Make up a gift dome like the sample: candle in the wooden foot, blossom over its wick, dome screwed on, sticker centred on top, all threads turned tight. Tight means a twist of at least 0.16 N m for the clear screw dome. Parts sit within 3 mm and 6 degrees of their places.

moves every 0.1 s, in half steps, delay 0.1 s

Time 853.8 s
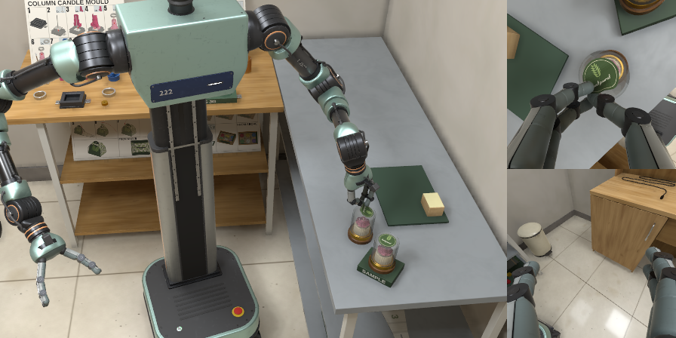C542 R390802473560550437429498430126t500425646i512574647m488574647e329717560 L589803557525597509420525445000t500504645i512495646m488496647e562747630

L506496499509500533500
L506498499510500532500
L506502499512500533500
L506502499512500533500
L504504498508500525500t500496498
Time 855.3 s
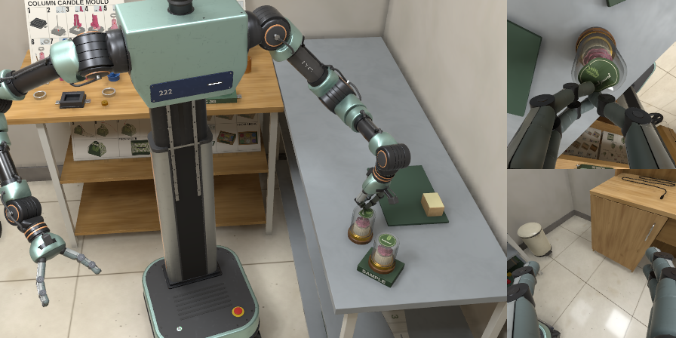C542 R390802473560550437429498430126t500425646i512574647m488574647e329717560 L590804556483596522415497447000t500505646i512495645m488497646e569746616

hold
L499508502t500503499i500502500
hold
Lt500508503
Lt500508503
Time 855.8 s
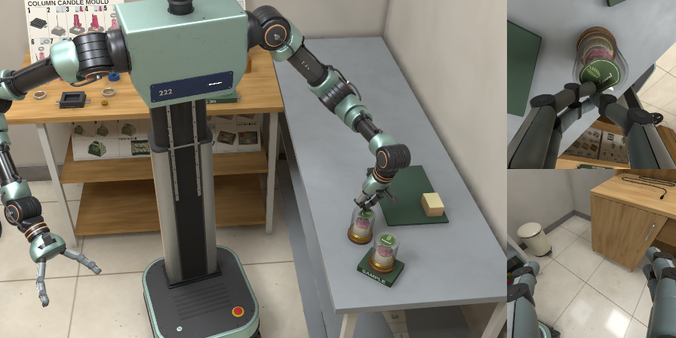C542 R390802473560550437429498430126t500425646i512574647m488574647e329717560 L590805556483596522415497447000t500508646i512497644m488499645e568746616

Lt500508503
Lt500508503
Lt500508503
Lt500508502
Lt500508502
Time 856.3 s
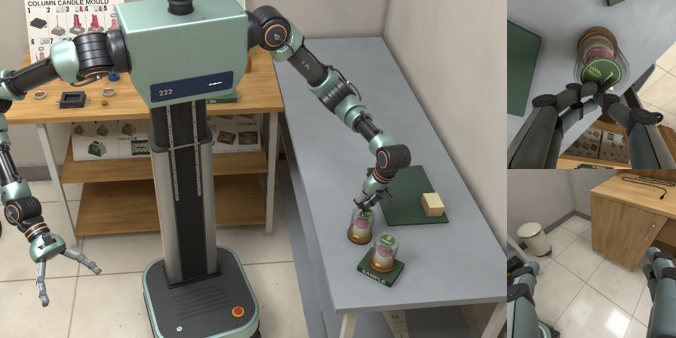C542 R390802473560550437429498430126t500425646i512574647m488574647e329717560 L591805556483596522415497447000t500511647i512499644m488501644e568746616

Lt500508502
Lt500508502
Lt500508502
Lt500508502
Lt500508502
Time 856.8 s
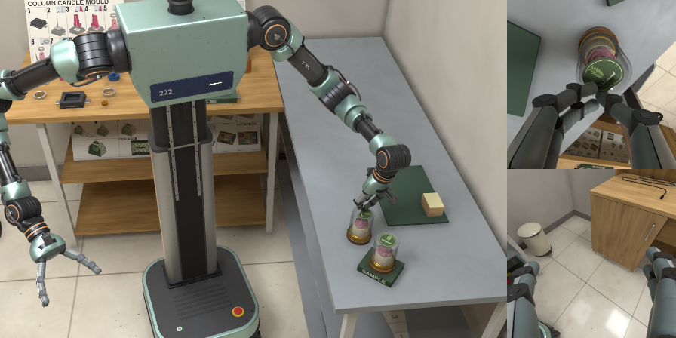C542 R390802473560550437429498430126t500425646i512574647m488574647e329717560 L590804556482596522415497447000t500514647i512499644m488503644e569746615

Lt500508502
Lt500508502
Lt500508502
Lt500508502
Lt500508502
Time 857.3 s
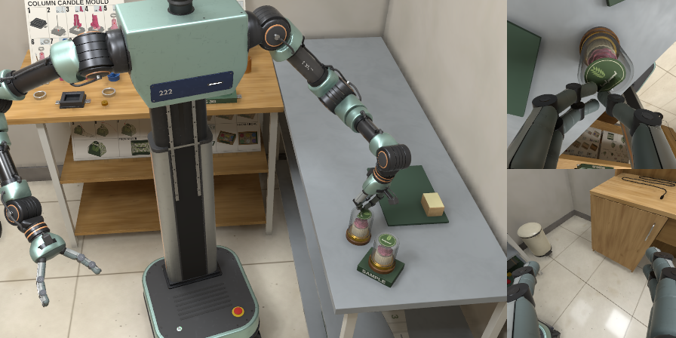C542 R390802473560550437429498430126t500425646i512574647m488574647e329717560 L591804556482596522415497447000t500516647i512499644m488503644e569746615

Lt500508502
Lt500508502
Lt500509502
hold
hold
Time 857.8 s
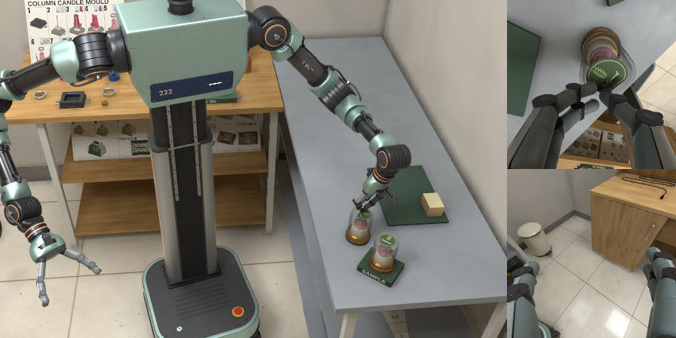C542 R390802473560550437429498430126t500425646i512574647m488574647e329717560 L591804556482596522415497447001t500519648i512498644m488503644e569746615

Lt500509501
hold
Lt500509501
Lt500509501
hold
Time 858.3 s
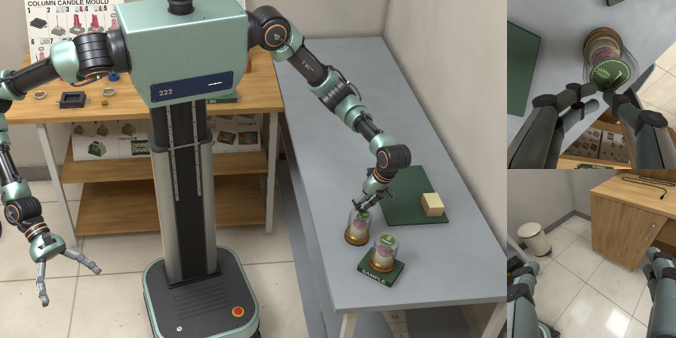C542 R390802473560550437429498430126t500425646i512574647m488574647e329717560 L591804556482596522415497447006t500523648i512499644m488503644e569746615

Lt500509501
Lt500509501
hold
Lt500509501
Lt500509501
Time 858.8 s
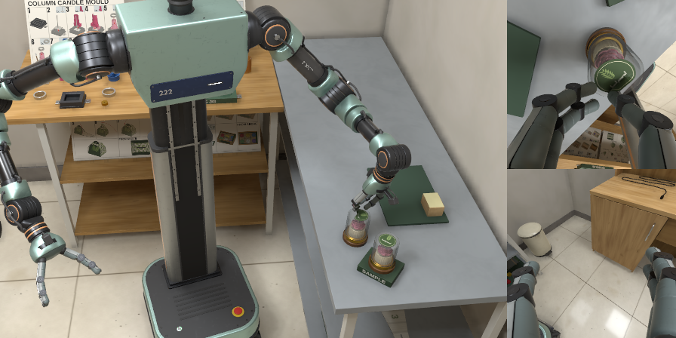C542 R390802473560550437429498430126t500425646i512574647m488574647e329717560 L590805556482596522415497447012t500530648i512498644m488503644e569746615

Lt500509500
Lt500509500
Lt500509500
L497504503t500509500
Lt500509500
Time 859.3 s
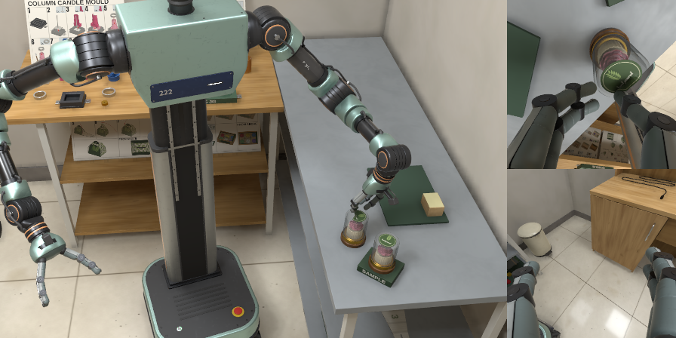C542 R390802473560550437429498430126t500425646i512574647m488574647e329717560 L590805556482596522415496447021t500538648i512498644m488503644e569746615

Lt500509500
Lt500509499
Lt500509499
Lt500509499
Lt500509499
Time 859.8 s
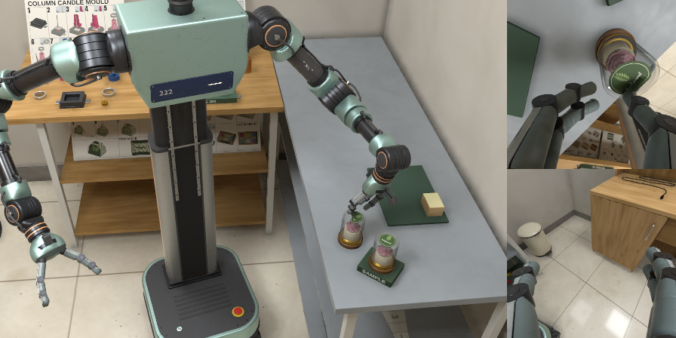C542 R390802473560550437429498430126t500425646i512574647m488574647e329717560 L590805556482596522415497447032t500550647i512498644m488503644e568746616

Lt500508498
Lt500507498
Lt500505498
Lt500504498
Lt500502499
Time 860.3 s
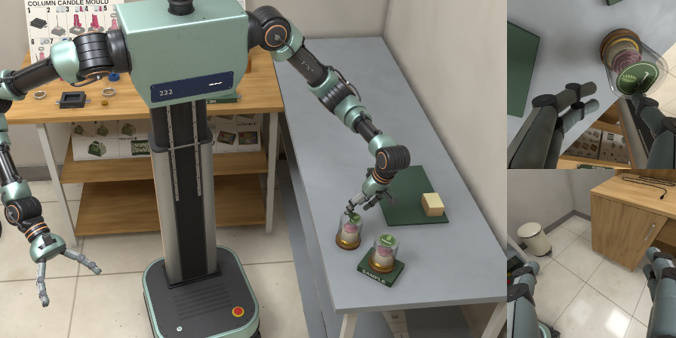C542 R390802473560550437429498430126t500425646i512574647m488574647e329717560 L590805556482596522415497447042t500560645i512498644m488503644e568746616

Lt500499500
Lt500496501
Lt500494502
L496498505
L493498505t500496502
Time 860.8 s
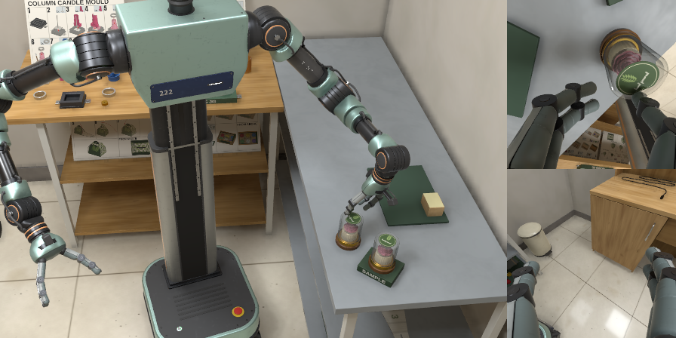C542 R390802473560550437429498430126t500425646i512574647m488574647e329717560 L590805556483596522415497447041t500559645i512498644m488503644e568746616

L489498507
L489498507t500501500
L489498507t500505499
L492498504t500506498
hold
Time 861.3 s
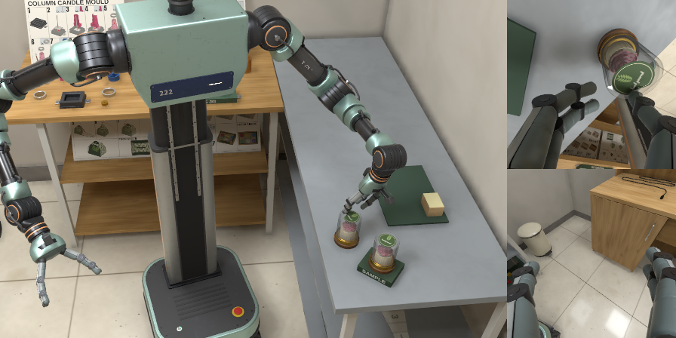C542 R390802473560550437429498430126t500425646i512574647m488574647e329717560 L588805557483596522415497447039t500556647i512498644m488503644e568746618

Lt500504498
hold
Lt500500499
L500498503501500496500t500496501
L499494502502500494500t500494502
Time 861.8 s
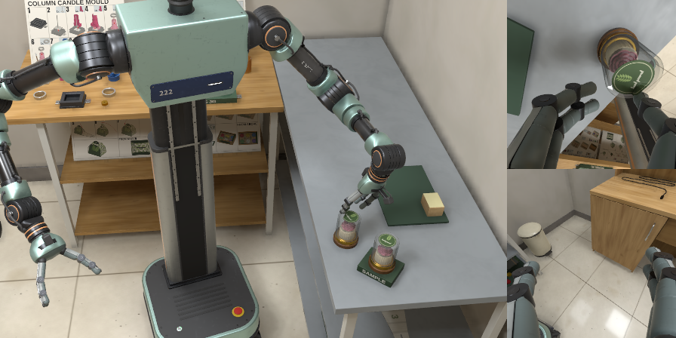C542 R390802473560550437429498430126t500425646i512574647m488574647e329717560 L587805557483596522415497447044t500561644i512498644m488503644e568746618

L499492502502500494500t500496502
Lt500496502
Lt500498501
Lt500500501
L500500503t500499500
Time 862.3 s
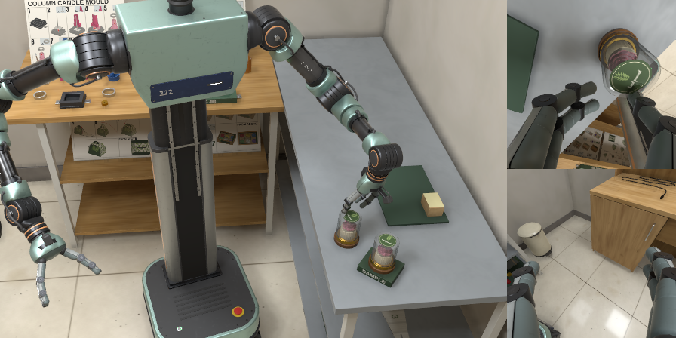C542 R390802473560550437429498430126t500425646i512574647m488574647e329717560 L587804557486596524415501447038t500555647i512498644m488503644e567747618

Lt500489501
hold
hold
hold
hold
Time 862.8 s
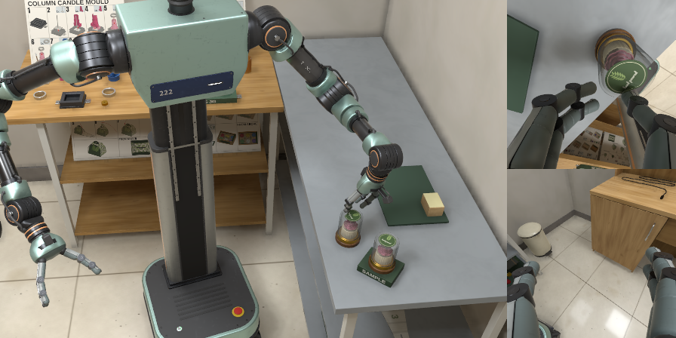C542 R390802473560550437429498430126t500425646i512574647m488574647e329717560 L587804557486596524415501447029t500546648i512498644m488503644e567747617

Lt500499500
hold
hold
hold
hold
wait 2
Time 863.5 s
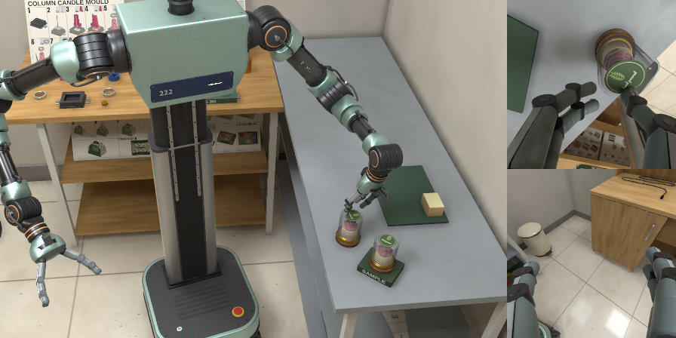C542 R390802473560550437429498430126t500425646i512574647m488574647e329717560 L587804557486596524415501447028t500546648i512498644m488503644e567747617

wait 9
L500496503
hold
L499496502
hold
hold
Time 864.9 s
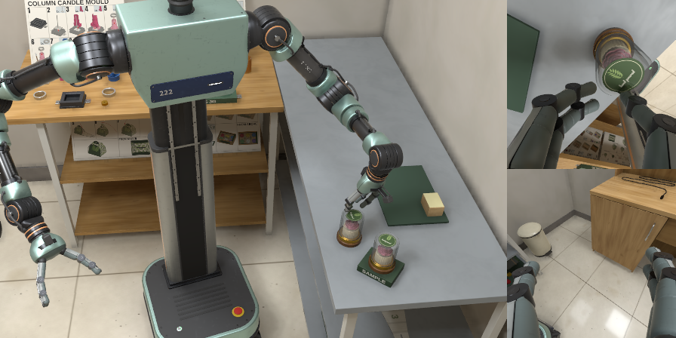C542 R390802473560550437429498430126t500425646i512574647m488574647e329717560 L587804557486596524415501447028t500545648i512498644m488503644e567747618

hold
hold
hold
L499496502t500498500
Lt500496500
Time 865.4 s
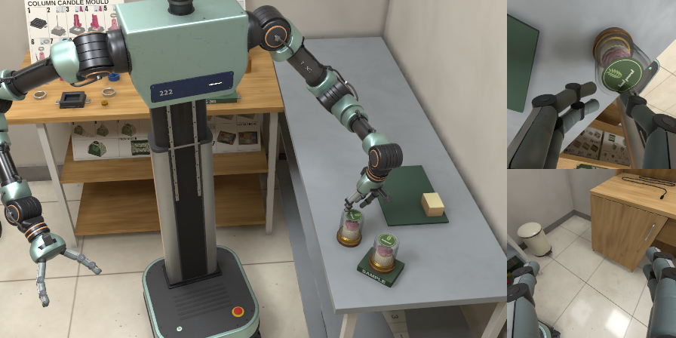C542 R390802473560550437429498430126t500425646i512574647m488574647e329717560 L587804557486596524415501447028t500545648i512498644m488503644e567747618

Lt500494500
Lt500494500
Lt500494499
Lt500495499
Lt500495499
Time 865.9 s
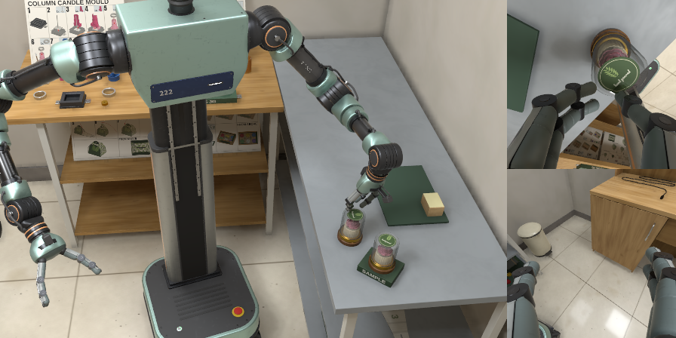C542 R390802473560550437429498430126t500425646i512574647m488574647e329717560 L587804557486596524415501447021t500538648i512498644m488503644e567747618

Lt500494500
Lt500491499
Lt500490498
Lt500491499
Lt500493499
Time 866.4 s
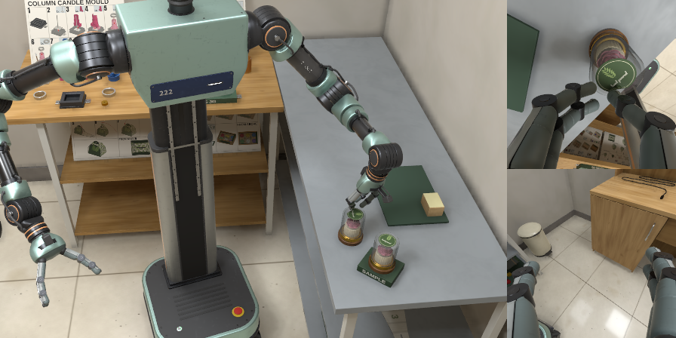C542 R390802473560550437429498430126t500425646i512574647m488574647e329717560 L587804557486596524415501447010t500527646i512498644m488503644e567747618

Lt500494500
Lt500495500
hold
L500498503
hold
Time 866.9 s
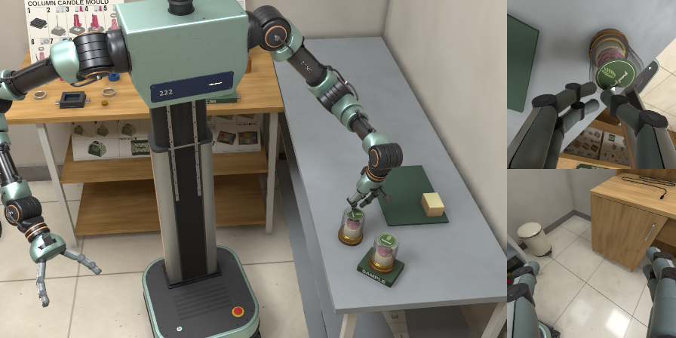C542 R390802473560550437429498430126t500425646i512574647m488574647e329717560 L587804557486596524415501447002t500519646i512498644m488503644e567747618

hold
L497500500496504507500
L496500499490508515500
L496500499486512520500
L494500498485514524500
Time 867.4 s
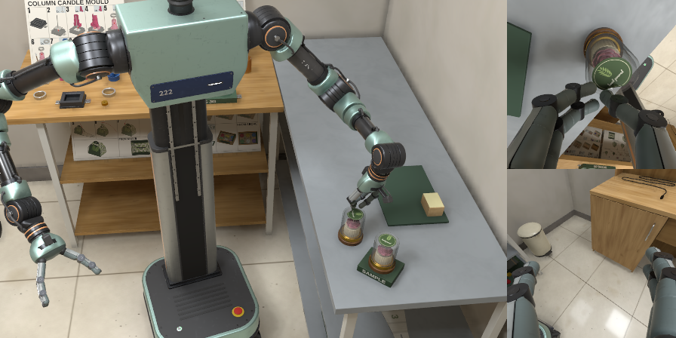C542 R390802473560550437429498430126t500425646i512574647m488574647e329717560 L586804557480596520413493450002t500519646i512498644m488503644e568746618

L494502498486516527500
L495502496485514524500
L497504497490508515500t500500499
L497506500
L497506503
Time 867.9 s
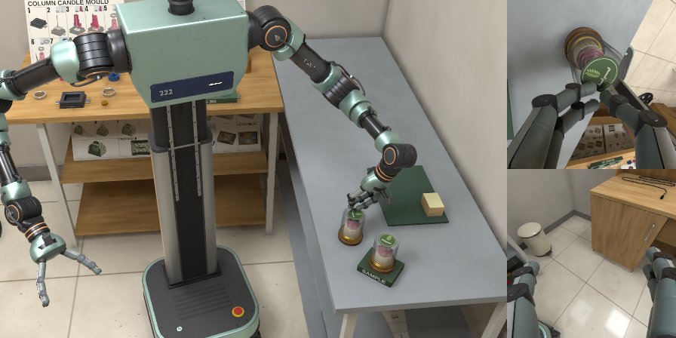C542 R390802473560550437429498430126t500425646i512574647m488574647e329717560 L585805555464592513412471462001t500519645i512498644m488503644e571743619

L497508503
L497508503
L499508502t500500501
Li500498501
Li500497502
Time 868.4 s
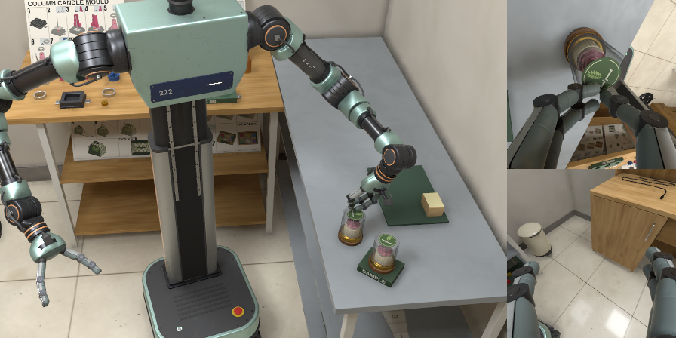C542 R390802473560550437429498430126t500425646i512574647m488574647e329717560 L585806556464592513412471462000t500519645i512502642m488503644e571743619

hold
hold
L499506502502500504500
L499508502501500508500i500498502
L499510502500500513500
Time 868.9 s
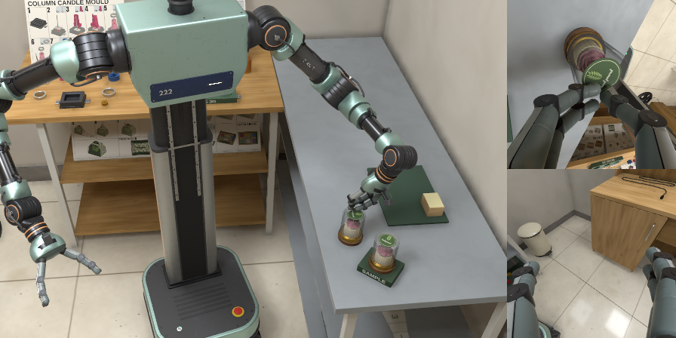C542 R390802473560550437429498430126t500425646i512574647m488574647e329717560 L585806556463592513413470462000t500519646i512503641m488503644e571744618

L499512502500500513500i500497502
hold
Lt500500499
Li500497502
hold
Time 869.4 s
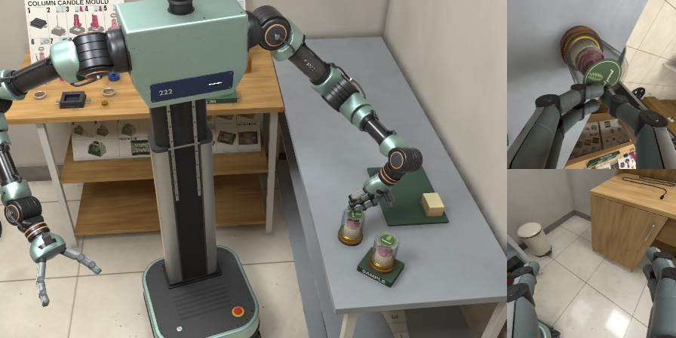C542 R390802473560550437429498430126t500425646i512574647m488574647e329717560 L585807556457589513415464462000t500520646i512506639m488503644e571744616

Lt500498499
Lt500504499i500500501
Lt500509502i500500501
Li500499500
Lt500508501i500498501
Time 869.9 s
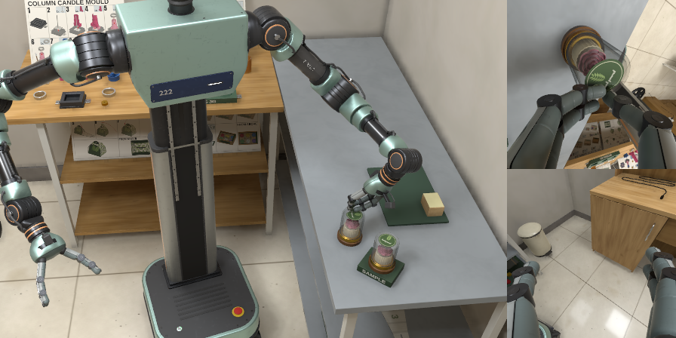C542 R390802473560550437429498430126t500425646i512574647m488574647e329717560 L585807555457589513415464462001t500523645i512508638m488503644e571744616

Lt500508501
Lt500508501
Lt500508501
Lt500508500
hold
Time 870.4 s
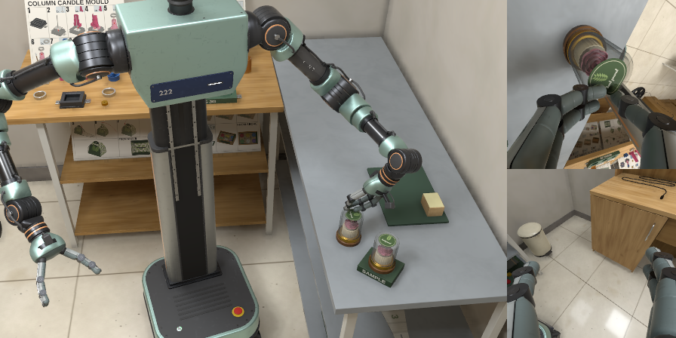C542 R390802473560550437429498430126t500425646i512574647m488574647e329717560 L585807556456589513415464462011t500533647i512509637m488503643e570744616

Lt500509500
Lt500509500
hold
Lt500509500
Lt500507499
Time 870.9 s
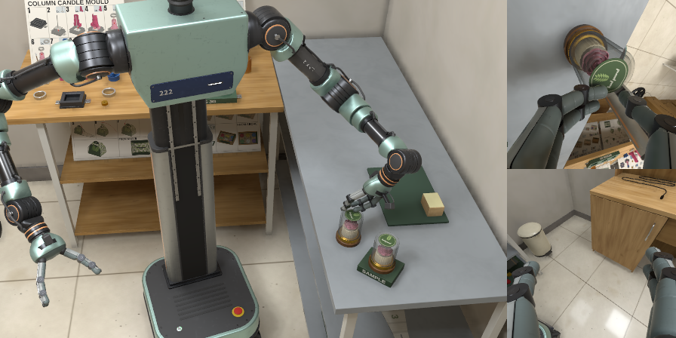C542 R390802473560550437429498430126t500425646i512574647m488574647e329717560 L585807555457589513415464462020t500544646i512510637m488503643e570744616

hold
hold
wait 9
L500496503
L500492500
L496490486505500494500
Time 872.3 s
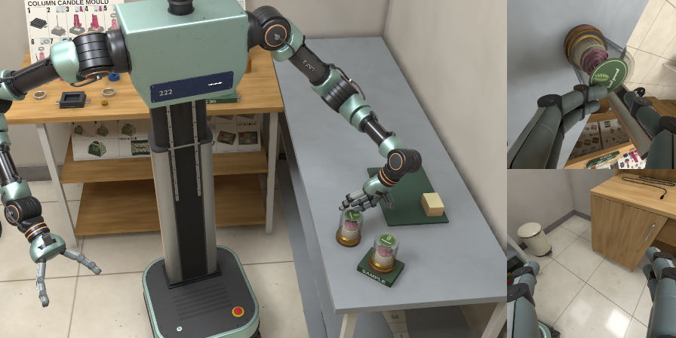C542 R390802473560550437429498430126t500425646i512574647m488574647e329717560 L585807555457589513415464462027t500550646i512509637m488503643e570744616

L493490471507500488500
L491492461510502485500
L491494464510502485500
L494502479
L498508496
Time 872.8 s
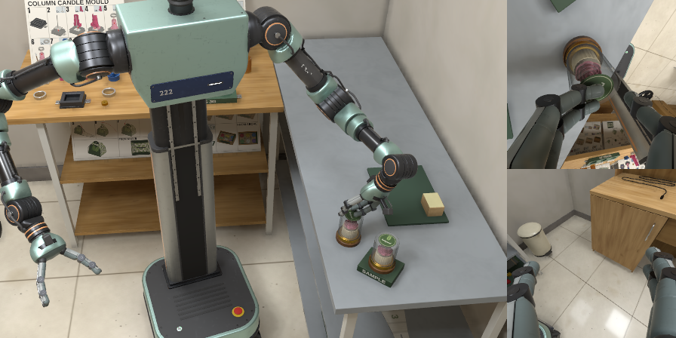C542 R390802473560550437429498430126t500425646i512574647m488574647e329717560 L584806548466592519412475461028t500550646i512506639m488503643e566749607

L500510503
L500508503
hold
L499504502
L499496502
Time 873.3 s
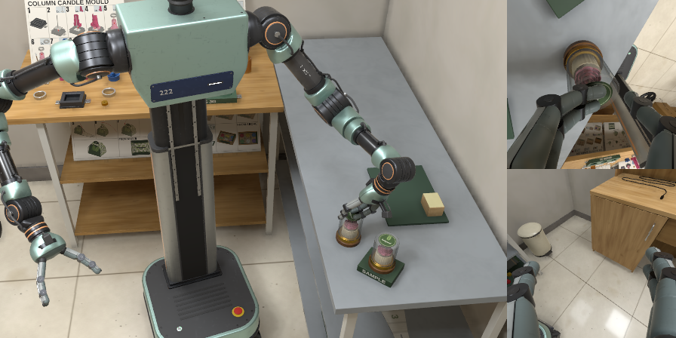C542 R390802474560550437429498430126t500425646i512574647m488574647e329717560 L584807547467592520411476461027t500550646i512508637m488504643e565750605

L496490502
L486490507i500499501
L475494511
L480502509
L492508504
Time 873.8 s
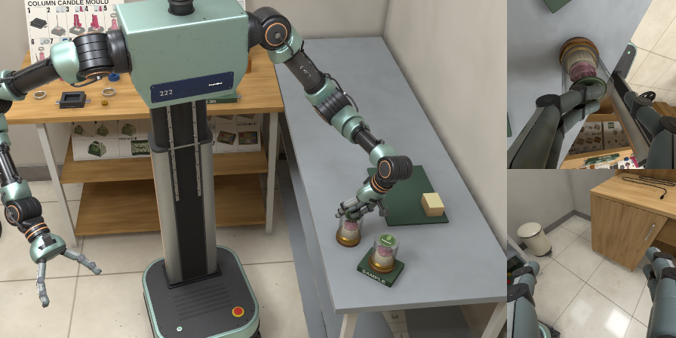C542 R390802473560550437429498430126t500425646i512574647m488574647e329717560 L581806548467592520411476461028t500550646i512506639m488504643e565750608

L500508500
L502506501
L502506501
hold
L499496502
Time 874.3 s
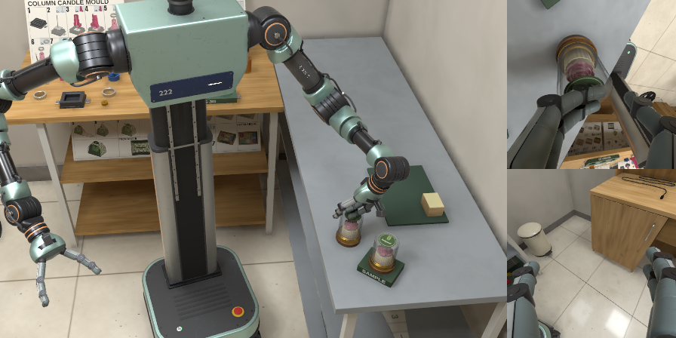C542 R390802473560550437429498430126t500425646i512574647m488574647e329717560 L580807548467592520411476461026t500550646i512509637m488504643e564750608

L497490503
L497488510
L495492519
L494502516
L498508509
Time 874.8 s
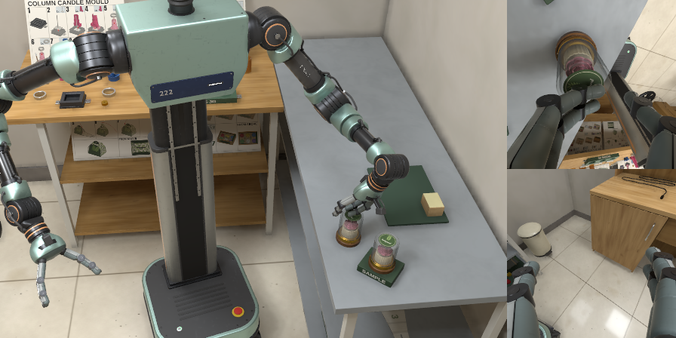C542 R390802473560550437429498430126t500425646i512574647m488574647e329717560 L579806550467592520411476461028t500550646i512507638m488504643e565750610

L500508503
L500508500
hold
Li500499501
L500496500
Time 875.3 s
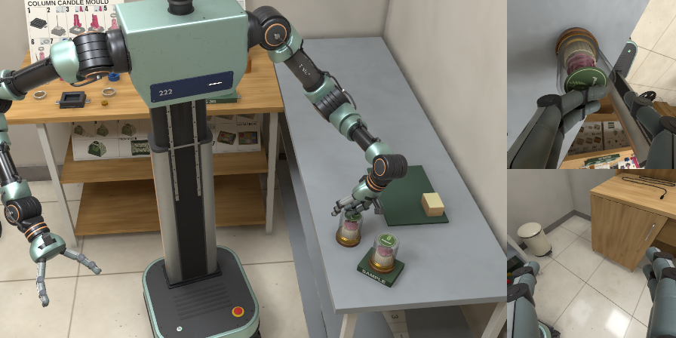C542 R390802473560550437429498430126t500425646i512574647m488574647e329717560 L579807551467592520411476461027t500550646i512509637m488504643e564750611

L499488502
L499478502
L500472503
L500470503
L499472502
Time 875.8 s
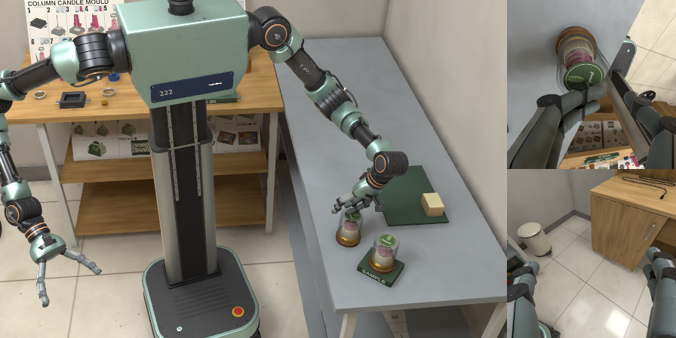C542 R390802473560550437429498430126t500425646i512574647m488574647e329717560 L579803551467592520411476461027t500550646i512508638m488504643e566749612

L499480502
L502486501
hold
L499498502
hold
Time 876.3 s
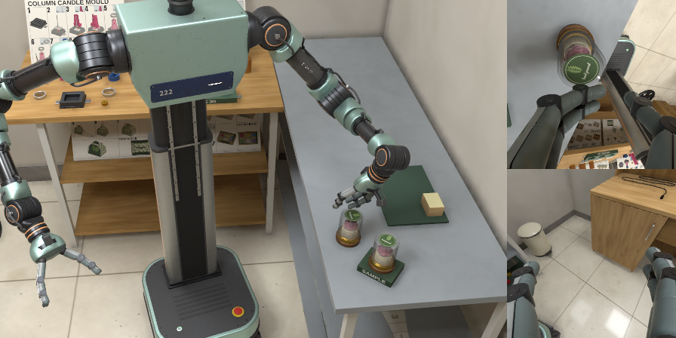C542 R390802473560550437429498430126t500425646i512574647m488574647e329717560 L579799551467592520411476461027t500550646i512508638m488504643e568747612

hold
L493496505498500493500t500482500i500480507m500483503
L486494507496500489500t500489500i500455509m500461504
L478490511494500485500
L473486514493498481500i500471503m500473501
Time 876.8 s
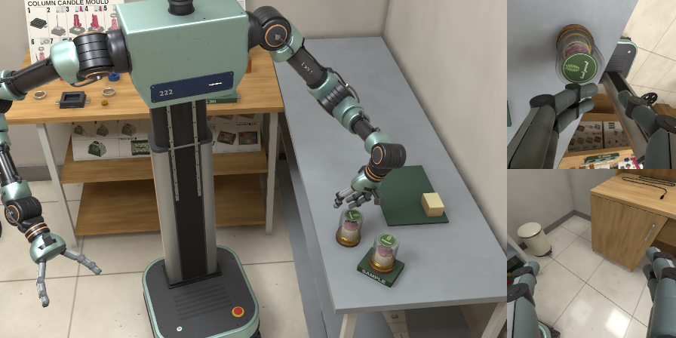C542 R390802473560550437429498430126t500425646i512574647m488574647e329717560 L578799551471594519410480461032t500539646i512491644m488489646e567747615

L468484517491500477500i500487500m500487499
L463484516489500475500
L462484515489500473500
L462484515489500473500
L462486515490500474500
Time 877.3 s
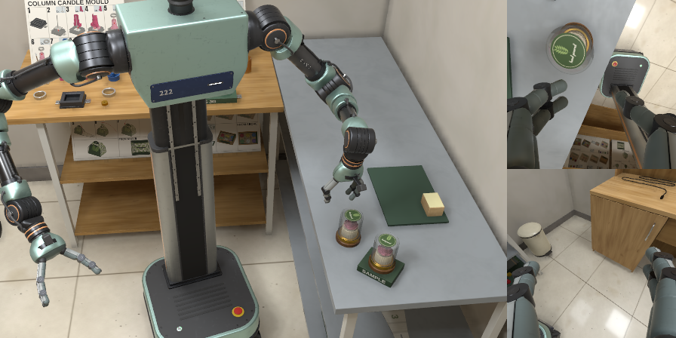C542 R390802473560550437429498430126t500425646i512574647m488574647e329717560 L570795554492599510408496462060t500539646i512462647m488462647e566746627

L460486517490500474500
L460486517489500473500
L463484516490500474500
L471488513493500481500
L482492509496500486500
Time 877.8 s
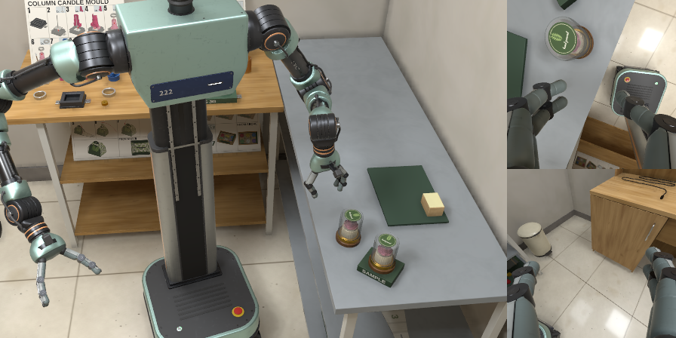C542 R390802473560550437429498430126t500425646i512574647m488574647e329717560 L560791558516599500409515461060t500539646i512462647m488462646e550753635

L493496505498500493500
hold
hold
hold
hold
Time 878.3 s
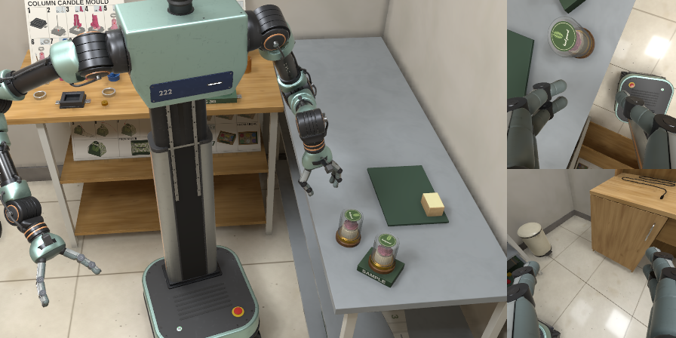C542 R390802473560550437429498430126t500425646i512574647m488574647e329717560 L558790559523597498410520461060t500539646i512462647m488462646e541757636

hold
hold
hold
hold
hold
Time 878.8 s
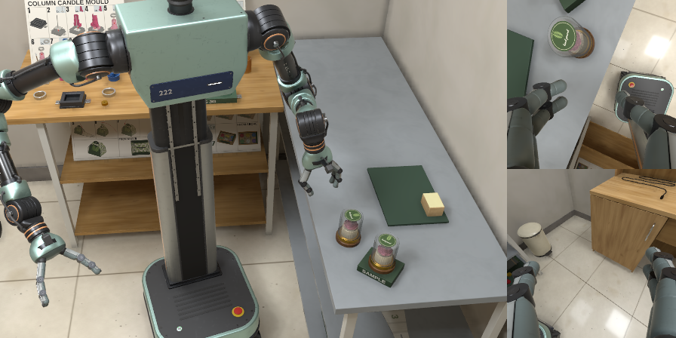C542 R390802473560550437429498430126t500425646i512574647m488574647e329717560 L557790559522597498410520461060t500539646i512462647m488462646e541757636

hold
hold
hold
hold
hold
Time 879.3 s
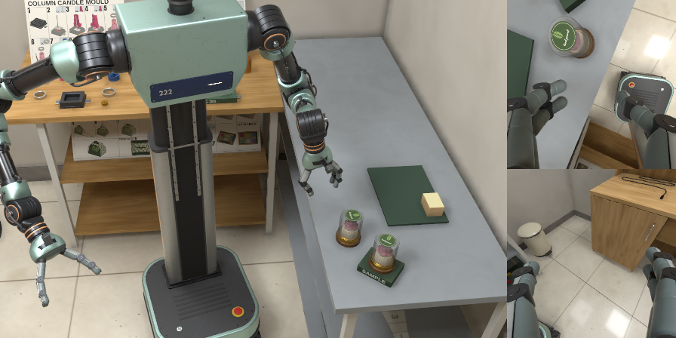C542 R390802473560550437429498430126t500425646i512574647m488574647e329717560 L558790559522597498410520461060t500539646i512462647m488462646e541757636

done
